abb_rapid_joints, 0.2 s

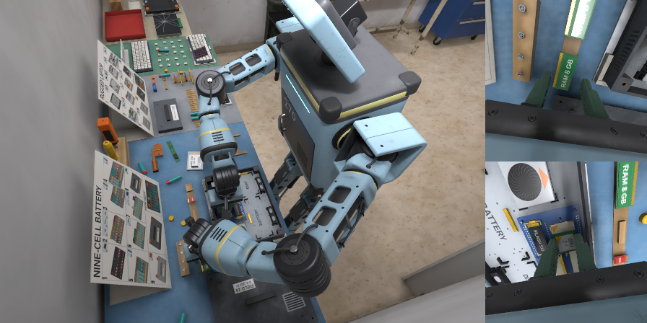R joints 92 -9 -109 80 -97 72 0, 366 115 74, 2 -1 -100, 100 1 2, 26. L joints 101 40 -122 91 89 -57 -38, 473 261 50, 0 -1 -100, -100 -2 0, 46. Torso joints 502. Base. Camera 475 556 988, -21 -55 -81, -96 29 5
T_ROB_R: MoveAbsJ [91.9,-8.6,-108.6,79.6,-97.3,72.0,0.4], vmax, fine, tool0;
T_ROB_R: g_MoveTo 26.3;
T_ROB_L: MoveAbsJ [100.5,39.8,-122.4,90.7,89.3,-56.6,-37.6], vmax, fine, tool0;
T_ROB_L: g_MoveTo 45.9;
Set_torso [502.5];
Set_base [0.0,0.0,0.0];

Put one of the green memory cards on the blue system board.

T_ROB_R: MoveAbsJ [91.3,-9.1,-108.8,79.0,-97.6,71.6,0.5], vmax, fine, tool0;
T_ROB_R: g_MoveTo 22.5;
T_ROB_L: MoveAbsJ [100.6,39.7,-122.6,91.1,88.4,-56.5,-36.7], vmax, fine, tool0;
Set_base [-0.2,-0.1,0.0];
